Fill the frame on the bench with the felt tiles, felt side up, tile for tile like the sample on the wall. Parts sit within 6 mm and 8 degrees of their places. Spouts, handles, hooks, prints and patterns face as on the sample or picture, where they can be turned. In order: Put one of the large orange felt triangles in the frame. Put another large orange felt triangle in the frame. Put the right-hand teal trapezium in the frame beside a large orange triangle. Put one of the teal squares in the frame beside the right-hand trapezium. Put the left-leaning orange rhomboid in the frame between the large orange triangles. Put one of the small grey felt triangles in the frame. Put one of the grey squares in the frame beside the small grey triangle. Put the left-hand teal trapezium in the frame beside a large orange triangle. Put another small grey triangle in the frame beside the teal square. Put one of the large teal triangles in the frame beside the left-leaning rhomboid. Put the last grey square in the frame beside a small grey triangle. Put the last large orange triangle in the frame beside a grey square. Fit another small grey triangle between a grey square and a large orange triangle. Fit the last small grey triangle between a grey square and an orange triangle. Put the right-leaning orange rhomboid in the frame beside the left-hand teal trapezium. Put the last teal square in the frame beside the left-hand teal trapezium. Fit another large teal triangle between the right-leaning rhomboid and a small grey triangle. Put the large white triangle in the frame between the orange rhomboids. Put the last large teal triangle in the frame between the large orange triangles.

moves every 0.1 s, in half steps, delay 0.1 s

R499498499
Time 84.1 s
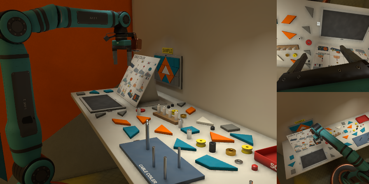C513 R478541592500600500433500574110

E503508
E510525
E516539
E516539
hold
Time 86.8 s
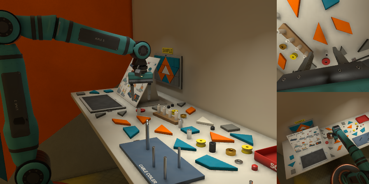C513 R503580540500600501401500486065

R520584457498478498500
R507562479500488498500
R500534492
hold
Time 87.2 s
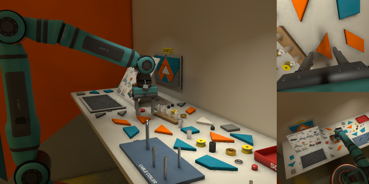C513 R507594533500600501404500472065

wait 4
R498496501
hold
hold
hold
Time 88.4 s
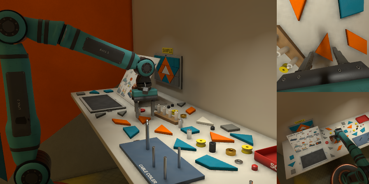C513 R506596533500600500404500472061

R498512499500500500496
R498506499
R498502499500500500496
hold
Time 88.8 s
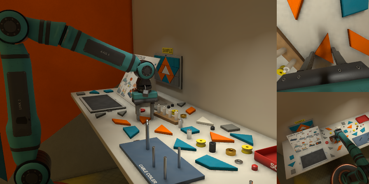C513 R506599533500600500404500472055

R498500499500500500496
hold
R498500499500500500496
R498496499
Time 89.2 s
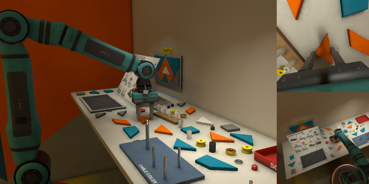C513 R506599533500600500404500472052

R500480500500500500496
R499460502
R492434514500500500496
R480420532
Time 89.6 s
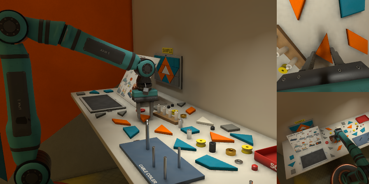C513 R507595534500600500404500472049

R458434565500498500496
R441460595500496500500
R428484619500496500496
R422494629500496500500
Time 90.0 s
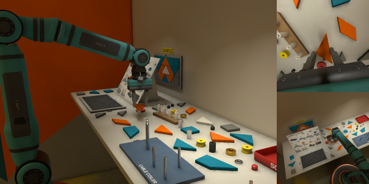C513 R500585545500600500404500471047

R419498634502494501496
R418500636502494501500
R417500635502494501506
R417500635502496501500
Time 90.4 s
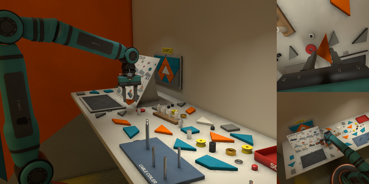C513 R486585568500600499405500468045

R418500637502494501506
R419498637
R420498637502494501500
R418498636502494501506
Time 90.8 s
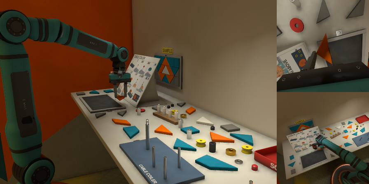C513 R473585591501600499406500465044

R418500634
R422502631502496501500
R433516611502496501500
R449530585502496501506
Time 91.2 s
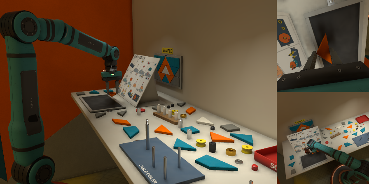C513 R459585614501600499407500463043

R469544550
R484546524
R495532507
hold
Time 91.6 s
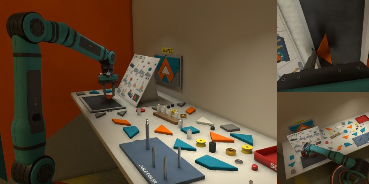C513 R454593623500600500408500461042

hold
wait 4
R502498496
hold
hold
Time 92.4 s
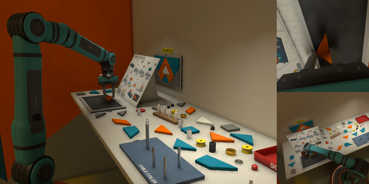C513 R454594623500600500408500461042

hold
R498506499
R498514499
R498518499
R500514500
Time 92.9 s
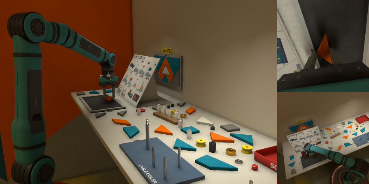C513 R454595623500600500408500461042

R500508500
R500504500500500500515
hold
R499500497
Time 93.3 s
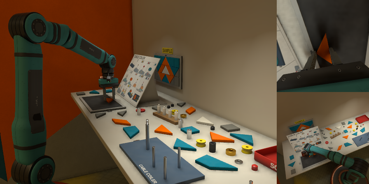C513 R454597623500600500408500461050

hold
hold
hold
R499476497
R502452494
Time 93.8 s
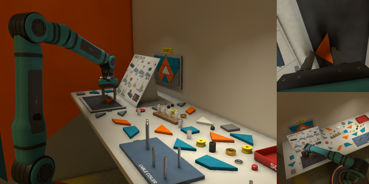C513 R454597623500600500408500461057

R511418483
R525398465502498501507
R548390438
R568394411500496500500
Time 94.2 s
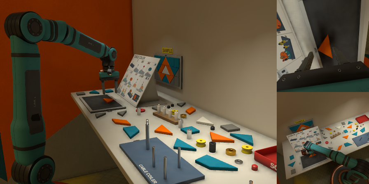C513 R457584620500600500408500461064

R584418390500496500500
R592444378498494499500
R599472371498494499500
R601488368498494499500
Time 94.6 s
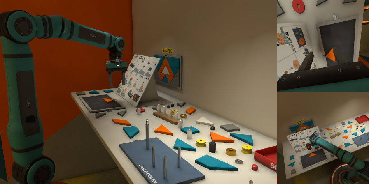C513 R471571602500600501409500458064

R603498367498494499500
R601500366
R602500367498494499500
R601500367
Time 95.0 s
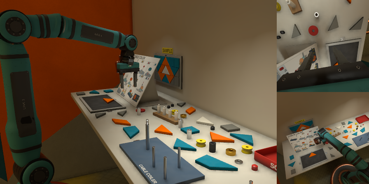C513 R488570580500600501410500456064

R602500368498494499500
R603500366498494499500
R602500366498494499500
R601500366498494499500
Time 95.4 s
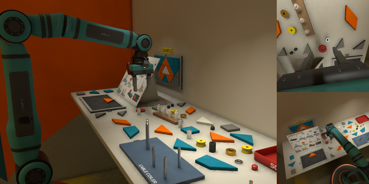C513 R506570557499600501412500452064

R603500367498494499500
R602500367498494499500
R601502367497494498500
R603502368
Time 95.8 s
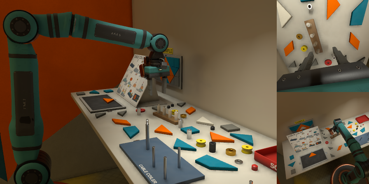C513 R523570535499600501414500449064

R602500368498494499500
R601500367498494499500
R602500368498494499500
R602502368498494499500
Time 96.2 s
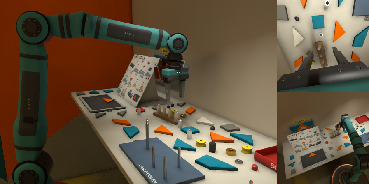C513 R541570512499600501416500446064

R601508368
R600518369498494499500
R596542374
R590568384498494499500
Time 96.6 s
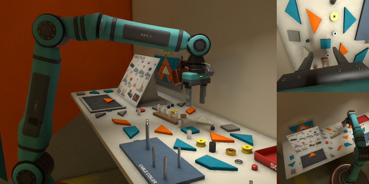C513 R559572490499600501417500444064

R578596401
R560608420498496499500
R537596451
R517572476
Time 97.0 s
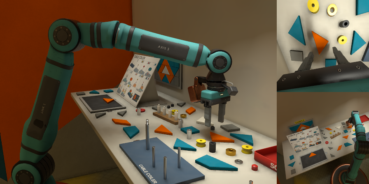C513 R571588473499600501419500442064

R505538494
R500516497
hold
hold
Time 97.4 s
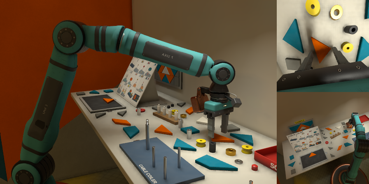C513 R573595472499600500419500441064

R497498500
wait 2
R496496502
hold
R496496502
hold
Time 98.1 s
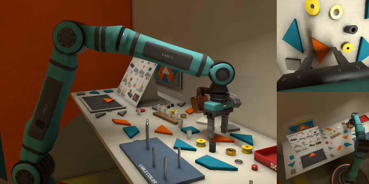C513 R573595472499600500419500441064

hold
R496506502
R496514502498500499496
R496518502
R497516500500500500496
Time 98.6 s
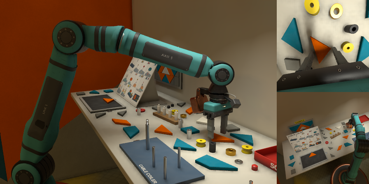C513 R573596472500600500419500441060

R496510499
R497508500501500498496
R497502500
R497500500500500500496
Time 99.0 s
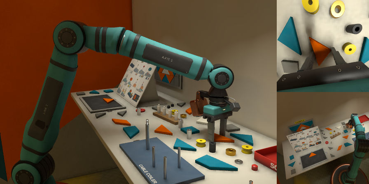C513 R572599472500600500419500441055

R497500500500500500500
R497500500500500500496
hold
R498496499500500500496
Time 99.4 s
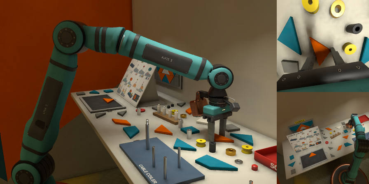C513 R572599472500600500419500442051

R498480499
R496458499500500500496
R486424509
R470402525500502500496
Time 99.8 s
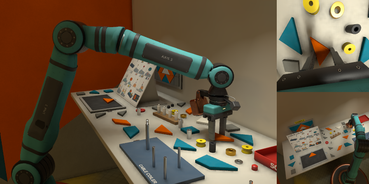C513 R572597472500600500419500441049

R441400551
R415412577500504500496
R394444594500506500500
R386472603500506500496
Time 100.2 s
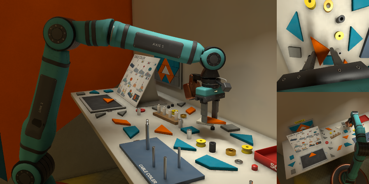C513 R564581479500600500418500442046

R381490605500506500500
R380496607502504501506
R379498607502506501500
R380498608502506501506
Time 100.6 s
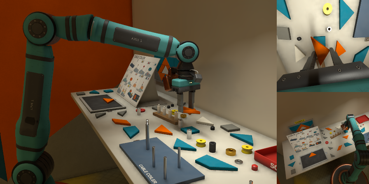C513 R542578499500600499416500446044

R380498609
R380498609502504501500
R379498609502506501506
R380498609502506501500
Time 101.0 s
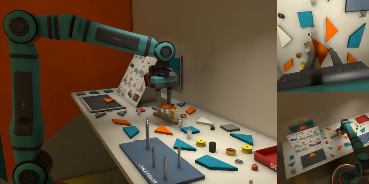C513 R525578516500600499415500448044

R379498609502506501500
R379498608502506501500
R380498609502506501506
R380498607502506501500
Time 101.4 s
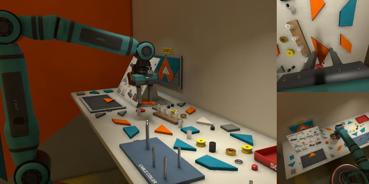C513 R504578534500600499413500451043

R380498608
R381496609502504501500
R380498608502506501500
R380496609502506501500
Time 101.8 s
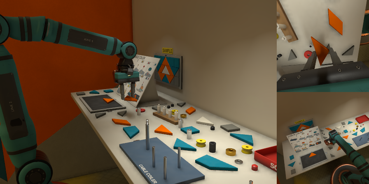C513 R484578553500600499411500454042

R379498609502506501500
R382498609502506501500
R381498609
R382500610504504502500
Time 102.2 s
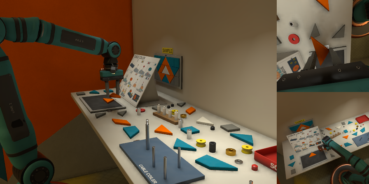C513 R463578572501600499410500457042

R382508608504506502500
R386520604
R403548590502504501500
R424574569
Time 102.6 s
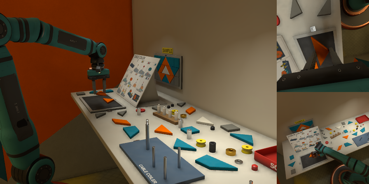C513 R443579590501600500408500460042

R453580543501502503500
R476566520
R492538508
hold
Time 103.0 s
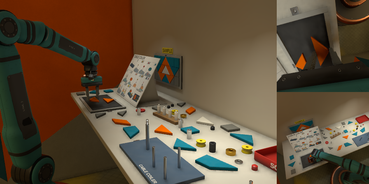C513 R433592599500600500408500461042

hold
hold
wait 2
R502498496
hold
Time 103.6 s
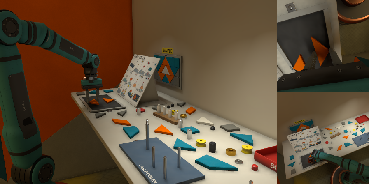C513 R433594600500600500408500461042

R502498496
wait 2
R500504500
R500512500
R500516500500502500500
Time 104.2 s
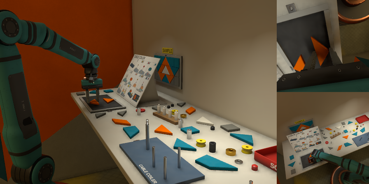C513 R434594599500600500408500461042

R501514498
R499510497
R499506497500500500515
hold
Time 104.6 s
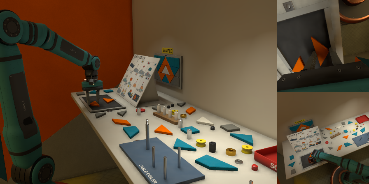C513 R434597599500600500408500462042

hold
hold
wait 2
R499478497
R502456496
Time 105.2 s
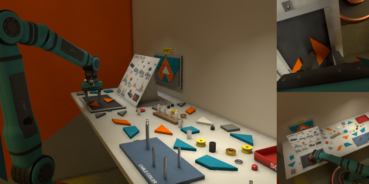C513 R434597599500600500408500462057

R507434483
R519428465501500498507
R537446431
R554470401500502500500
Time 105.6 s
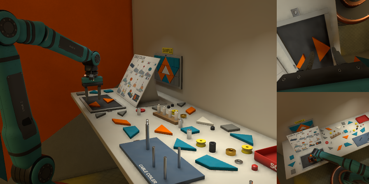C513 R435589597500600500408500462060

R567490379
R574496366
R578498361498502499500
R577500358
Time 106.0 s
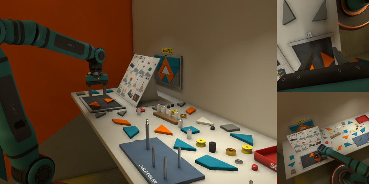C513 R446585579499600501407500463064

R577500361499504497500
R577500361
R579500359
R578498359498502499500
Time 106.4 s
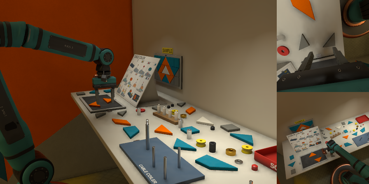C513 R459585555499600501407500464064

R579500359
R579500359496502499500
R579500359
R579498359497502497500
